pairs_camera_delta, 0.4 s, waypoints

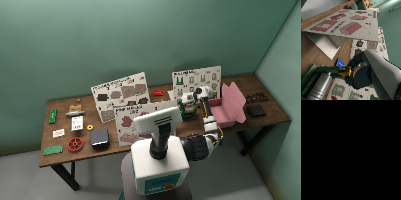R 247 29 1464, -12 28 95, -98 12 -15, 17, tips 15 29 124, 24 61 126, 6 62 125, -10 43 56, -22 42 51. Base. Camera 1319, 3 -63 -77

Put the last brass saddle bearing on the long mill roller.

position x=-1 y=+20 z=+24 grip=-15 thumb thumb_x=+2 thumb_y=+15 thumb_z=-4 index index_x=-1 index_y=-9 index_z=-3 middle middle_x=-1 middle_y=-6 middle_z=-2 ring ring_x=+0 ring_y=+0 ring_z=+0 little little_x=+1 little_y=-1 little_z=+1 | base forward=+0 left=+0 turn_left=+0.0
